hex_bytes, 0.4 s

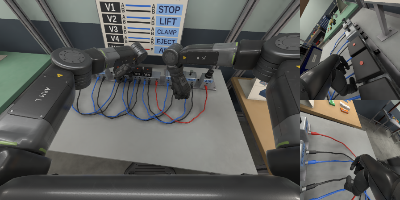R 145 478 372, -14 98 15, 67 21 -72, 9, tips 18 30 106, 18 65 108, 6 43 74, -10 40 66, -22 40 59. L -158 514 496, 2 99 -10, 100 -2 3, 16, tips 19 -25 106, 17 -67 108, 6 -43 75, -10 -40 66, -21 -39 59. Base. Head 0 54. Camera 1425, 0 82 58, 100 0 0

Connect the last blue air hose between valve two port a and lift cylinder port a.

7EF8007F8800800800E8280080080080080080080080080080080080080080080058B73A6A066D89561AE757F47C27FA80180D802800800800800800800800800800800800800800800
